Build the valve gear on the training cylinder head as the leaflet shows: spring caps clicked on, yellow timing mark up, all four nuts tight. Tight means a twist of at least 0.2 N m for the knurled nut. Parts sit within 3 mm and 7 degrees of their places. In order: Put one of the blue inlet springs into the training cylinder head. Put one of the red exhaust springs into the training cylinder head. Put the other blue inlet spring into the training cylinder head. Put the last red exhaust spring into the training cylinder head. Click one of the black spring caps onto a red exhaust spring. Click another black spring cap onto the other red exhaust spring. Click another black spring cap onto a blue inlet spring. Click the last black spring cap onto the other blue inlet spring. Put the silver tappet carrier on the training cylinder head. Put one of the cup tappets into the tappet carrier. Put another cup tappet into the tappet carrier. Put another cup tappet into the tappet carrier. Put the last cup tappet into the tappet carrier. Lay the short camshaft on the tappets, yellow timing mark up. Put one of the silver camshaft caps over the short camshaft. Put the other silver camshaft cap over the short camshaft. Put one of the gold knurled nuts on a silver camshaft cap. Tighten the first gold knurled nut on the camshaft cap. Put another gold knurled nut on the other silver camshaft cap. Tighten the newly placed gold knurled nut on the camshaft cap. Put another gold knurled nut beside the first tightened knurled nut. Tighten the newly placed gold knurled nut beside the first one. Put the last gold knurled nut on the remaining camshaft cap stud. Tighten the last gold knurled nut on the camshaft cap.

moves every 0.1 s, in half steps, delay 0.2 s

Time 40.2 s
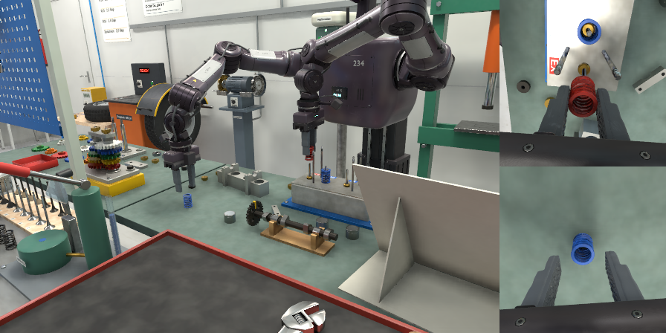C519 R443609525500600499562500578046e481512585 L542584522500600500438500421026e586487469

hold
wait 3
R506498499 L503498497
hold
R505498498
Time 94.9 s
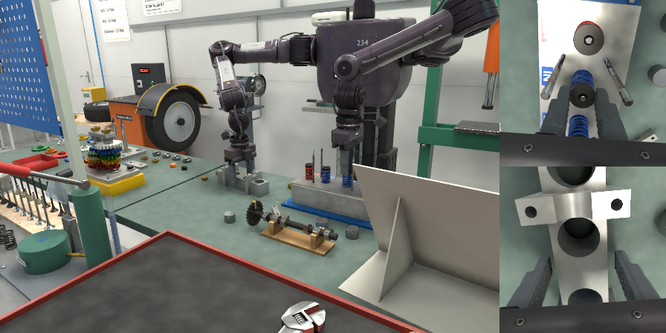C519 R488619560500600500574500567065e474511622 L566594503500600499438500421025e622490468

R503502501 L503504501
R503500501
hold
hold
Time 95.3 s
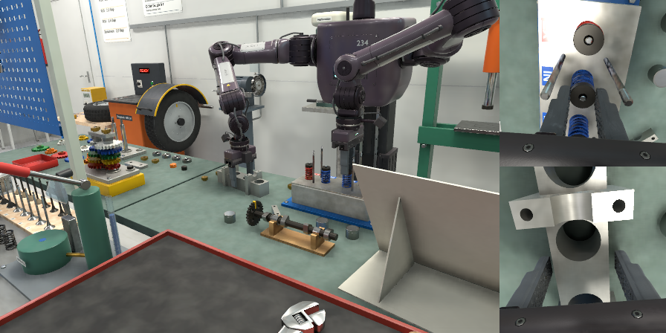C519 R487621559500600500574500567065e474512621 L566594503500600500438500421025e622490468

L503500501
hold
hold
hold
L503498501
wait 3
R503498501500498500460 L503502501500500500520
R503498501500498500460 L503504501
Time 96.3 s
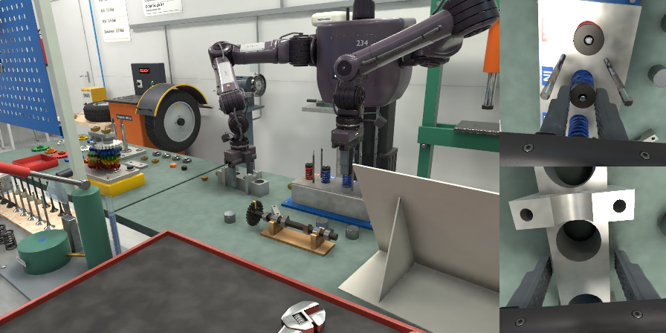C519 R487621559500600500574500567065e474512622 L566594503500600500438500421025e622490468

R503498501500500500460
R502500499
R502500499501500502460
R503500501501500502490
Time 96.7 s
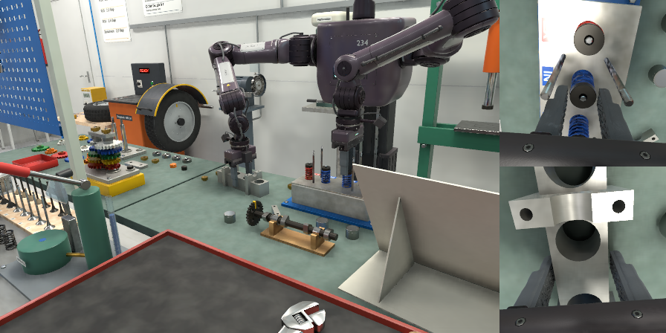C519 R488620560501600500574500568055e474512622 L566594503500600500438500421030e621490468

R503500501500500500490
R503498501500500500490 L504496500
R505486498 L503474501
R511472495 L503450501
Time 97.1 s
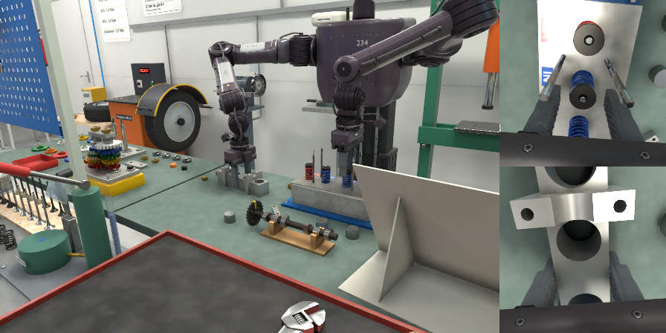C519 R488621559500600500574500568046e474512622 L566594503501600500438500421045e621491468

R520456486 L503430501
R531446482499498503500 L505424502
R542428472 L506434504e519464509
R549420467500496500500 L504452500e513472509
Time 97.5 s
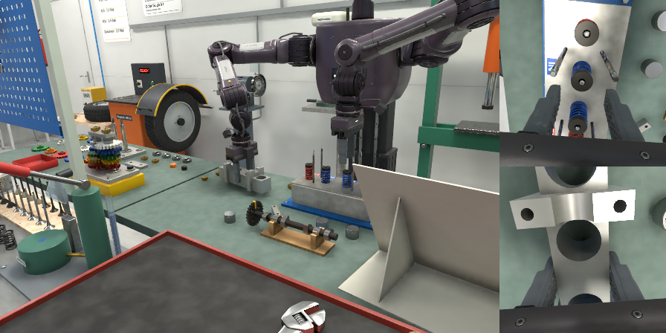C519 R489617558501600500574499567046e474511622 L566585503500600500438500421045e625486469

R551420466500494500500 L503474488
R552422465 L503492472
R553420463500496500500e501452449 L505502454
R553418463500494500500e509428443 L505504434
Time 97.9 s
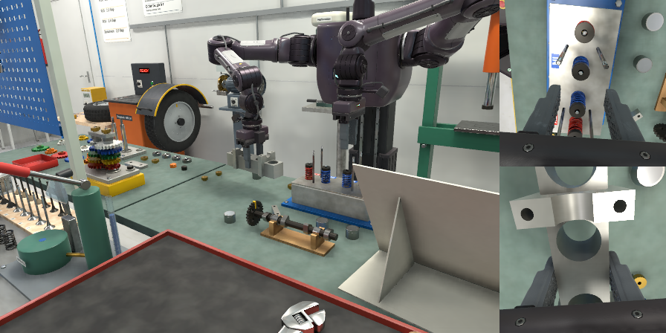C519 R499602552500600500572500569046e474506616 L566574502500600500438500421045e629480471

R554420464500494500500e517416446 L508508415
R553424467500496500500e522422453 L508510402
R547430472500496500500e527434457 L506508396
R543436474e527440463 L505508395
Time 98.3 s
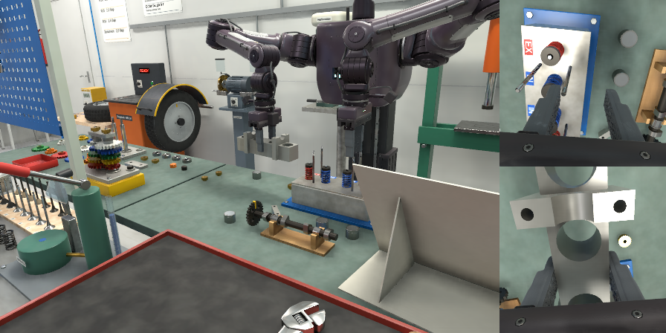C519 R510585543500600500570500572046e476493604 L566575487501600500438500421045e634482470

R540450473497496499500e526454466 L505508399
R540462473e523470463 L504508406
R548476470500496500500e523482448 L503506424
R557486461e527486433 L503504444
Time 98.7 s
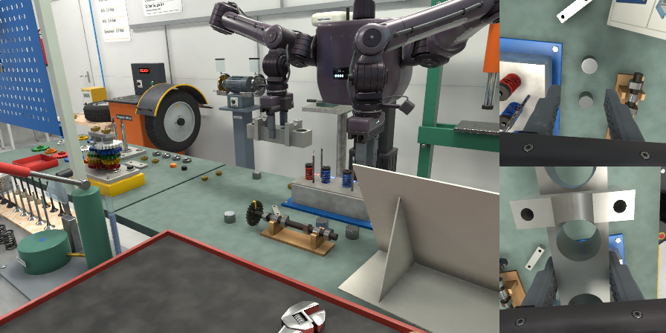C519 R520572536500600500568500574046e481480596 L567577461501600500438501421045e637483469

R570492455500496500500e536492420 L504502470
R578494449e542494417
R581494450499496498500e549498419
R575496453499494498500e550498427 L502496504
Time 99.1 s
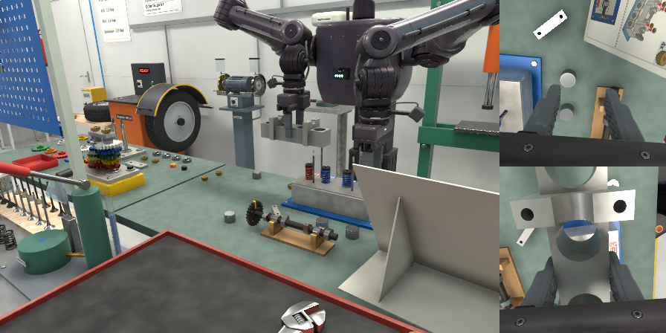C519 R533571526500600500566500575046e487477582 L566579451501600500438500421045e635485469

R568496456e550500436
R560496462498496501500e548502445
R552496470e542502457
R543494474e536502464
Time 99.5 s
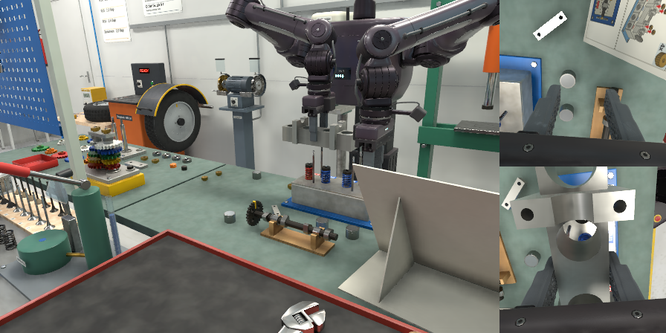C519 R547571516500600500564500577046e497476565 L567578451500600500438500421045e635484469

R535494480499498498500e530502473
R527496486e526502480
R516502493e517506484
R507504497e508506490
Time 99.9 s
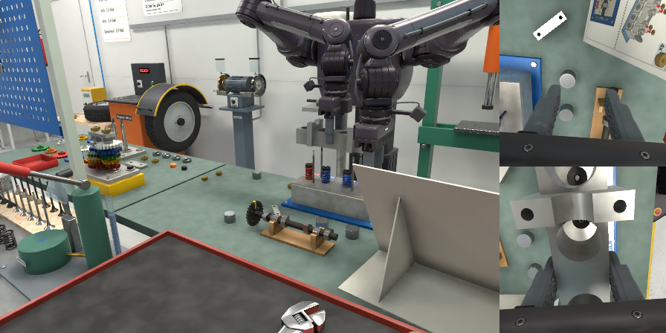C519 R558572509500600500562500578046e505477557 L567578450500600500438500421045e635484469

R503502501e505502496
hold
hold
hold
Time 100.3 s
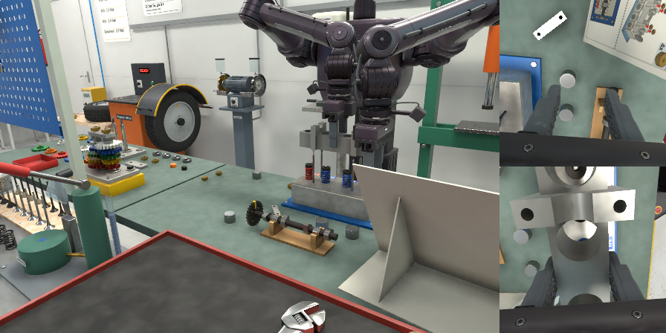C519 R560574507500600500562500578046e508478554 L567578451500600500438500421045e635484469

hold
hold
R498492505 L500498504
R496494506 L499498507
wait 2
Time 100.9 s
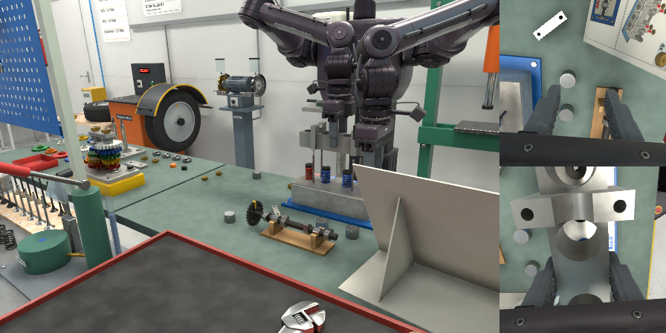C519 R560574508500600500562500578046e508478554 L567578451500600500438500421045e635484469

R500492504
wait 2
R502496504
R502498504498498501500
R500500504
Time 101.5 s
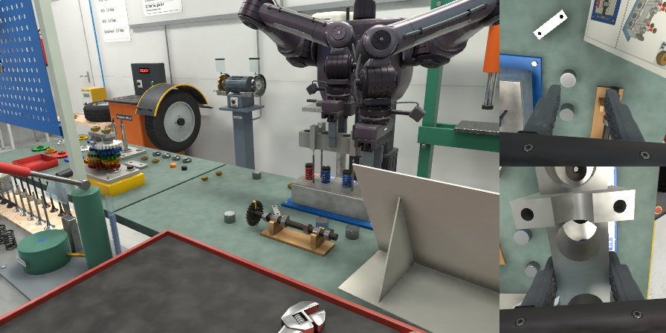C519 R559574508500600500562500578046e507478555 L567578451500600500438500421045e635484469

R500500504
R500500504
R500498504
R500498504
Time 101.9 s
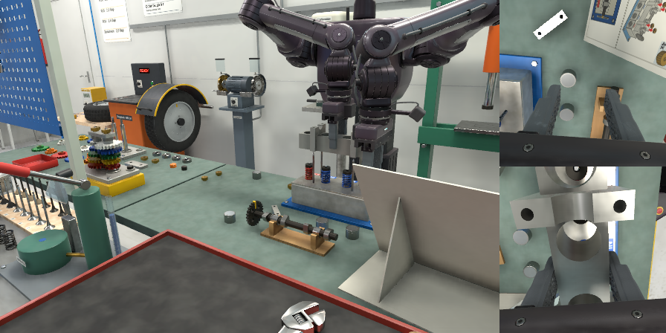C519 R560575508500600499561501579046e507479554 L567578451500600500438500421045e635484469

R500498504
hold
R500494504
hold
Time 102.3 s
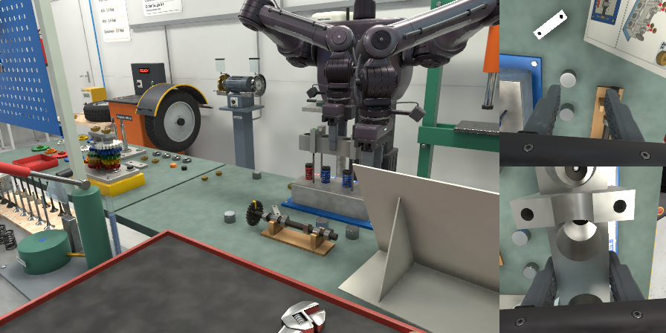C519 R560576508500600499562501579046e507479554 L567578451500600500438500421045e635484469

hold
R500506504
R500520504
R499530503
R501534502
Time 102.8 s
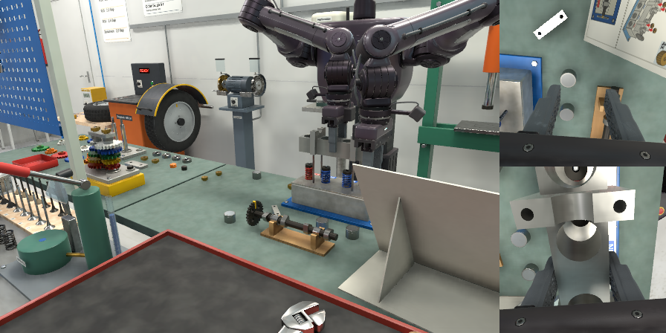C519 R559579508500600499562501579046e507480553 L567578451500600500438500421045e635484469

R502540504
R500540504
R500540504e507526486
R500536504500500500500e509522487
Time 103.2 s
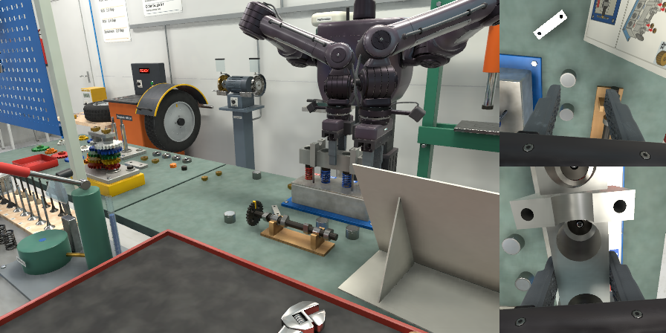C519 R560588508500600500562501579046e507485550 L567578451500600500438500421045e635484469

R499530503e508518490
R499524503e505518491
R500516504e504514494
R500510504e505508496
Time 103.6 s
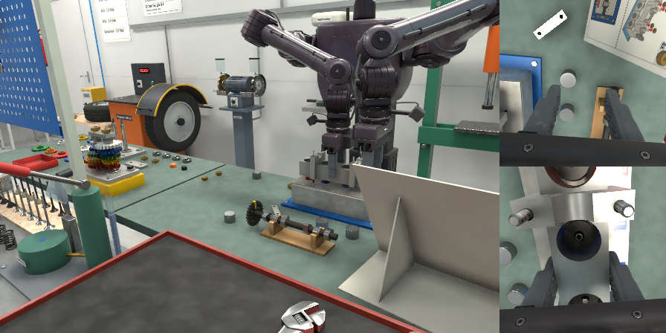C519 R560597508500600500562500579046e509491548 L567578451500600500438500421045e635485469

R500502504
hold
hold
R499502503500500500518 L499498503500500500506
hold
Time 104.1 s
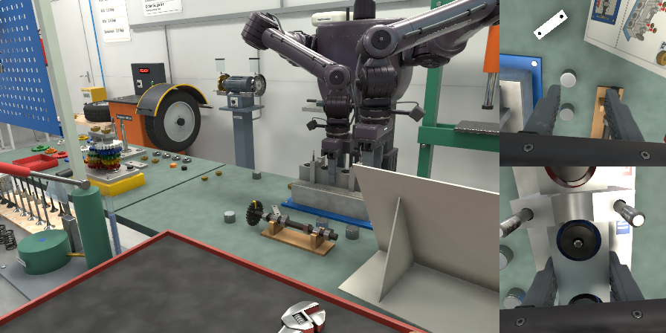C519 R560601508500600500562500579046e509493547 L567578451500600500438500421045e635484469

hold
hold
hold
R500496504 L500498504500498500500
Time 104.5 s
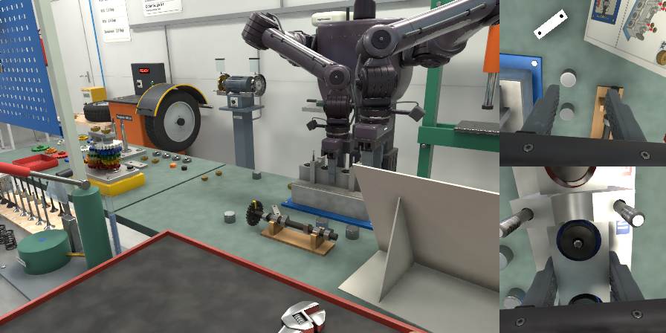C519 R560601508500600500562500579049e509493547 L566578451500600500438500421051e635485469

R500474504
R496452502 L500496504500502500500
R486444493
R470446483
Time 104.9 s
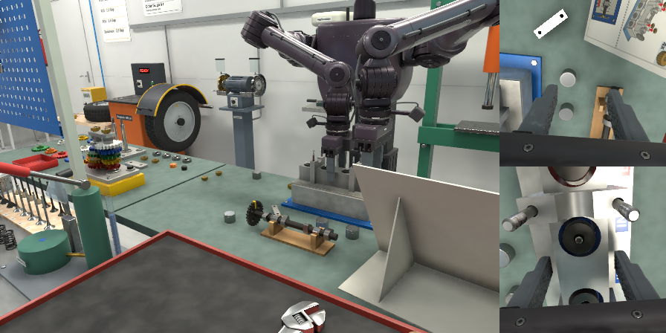C519 R559597508500600500562500579064e509492547 L566578451500600500439500421051e635485469

R447452465e489470520
R428458453e490474518 L500500504
R427470454e491484513 L492508512
R428482462 L483516521
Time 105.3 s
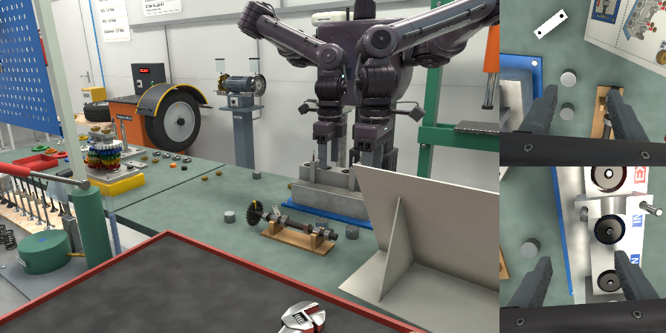C519 R553587503500600500562500579064e506485552 L566578451500600500438500422051e635485469

R430496477 L473530532
R428510491 L464546542
R420528499 L456560553
R408540500 L448568559
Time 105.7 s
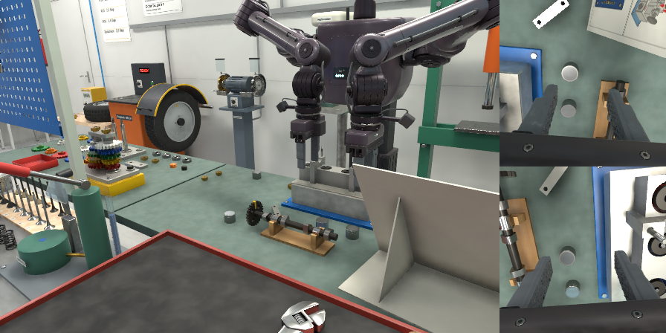C519 R536583495500600500562500579064e503483555 L563582455500600500438500422051e631486468

R402546503 L448572561
R402546503e480524509 L449570558e433540508
R402546503e478534510 L458562552e439538510
R405546504e474550510 L467552543e450536512
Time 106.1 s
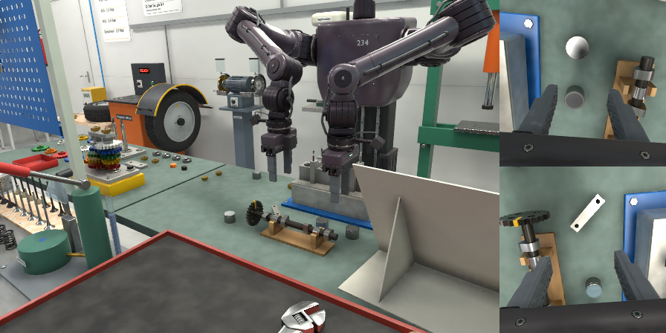C519 R514593494500600500562500579064e497487559 L551599468501600500438501421051e619495468

R407546503e476558506 L476542530e463530510
R410544501e482560504 L485532520
R423540500e487556501 L494516511
R437534502499500503500e499542494 L500504504
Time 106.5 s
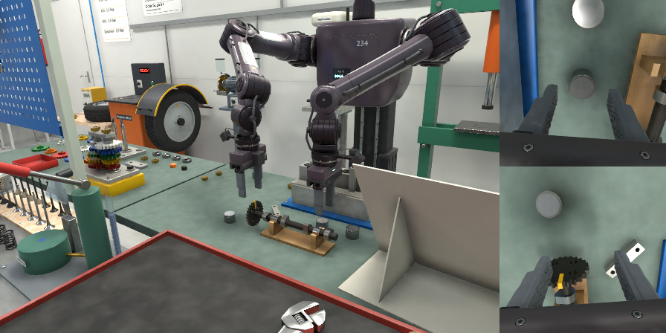C519 R493603495501600500562500579064e491496561 L544611477501600500438500421051e608502470

R455526503 L503498501
R472520502
R487510501
hold
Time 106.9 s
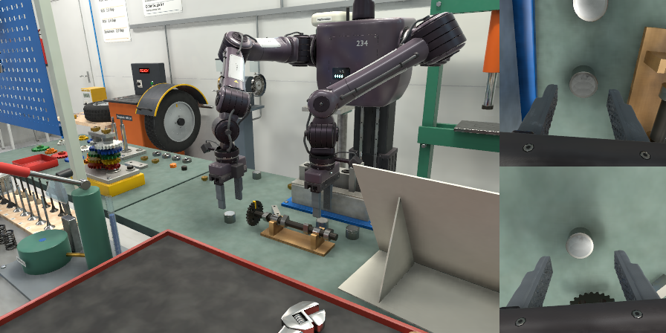C519 R481610495500600500561500579064e490505562 L543612477501600500438500421051e607503471

R503498501
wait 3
L503498501
R505498502 L504498500
hold
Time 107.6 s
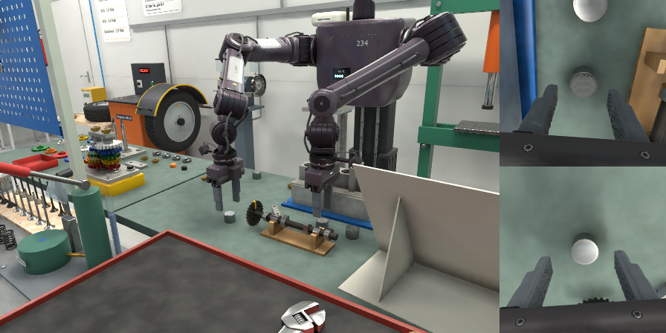C519 R479612495500600500562501579064e490506561 L543612477500600500438500422051e607503471

hold
hold
L500512500
L500526500498500501500
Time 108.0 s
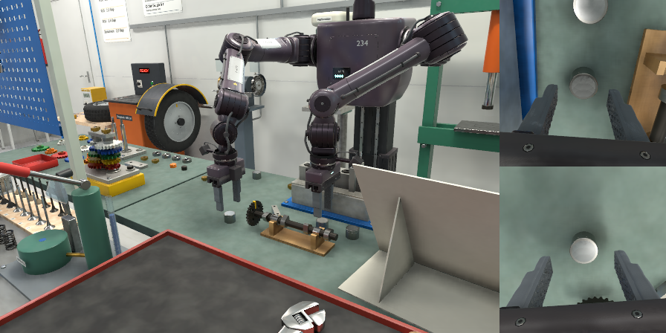C519 R479612495500600500562501579064e490506561 L544612477500600500438500422051e607503471

L501530502
L499526503
L502522504
L501516502
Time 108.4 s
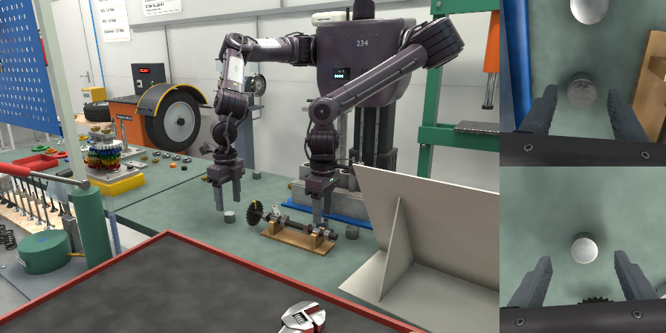C519 R479612495500600500562501579064e490506561 L543617477500600499438500422051e606506471

hold
hold
L503498501
hold
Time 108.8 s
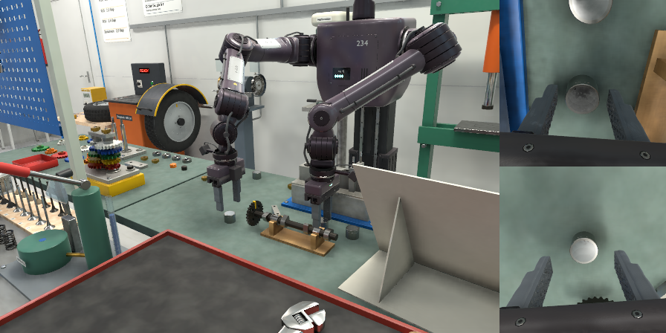C519 R479612495500600500562501579064e490506561 L543620477500600499438500422051e605509471

R503498501500500500487 L503500501500500500460
L503500501500500500460
L502498504500500500460
hold
L501498502
L503498501500500500460
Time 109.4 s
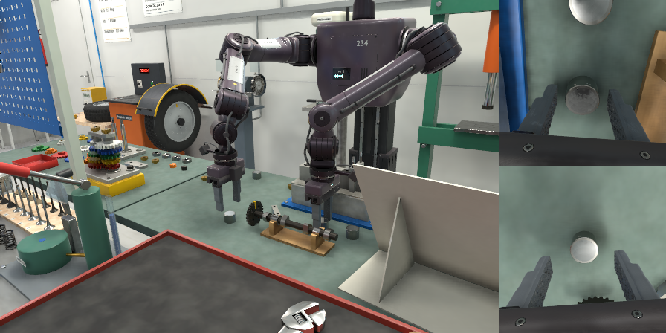C519 R479612494500600500562500579064e490506561 L543621477500600500438500421051e605509471

L503500501500500500490
L503500501500500500490
R502502504 L503494501500500500490
R502512504 L502474505
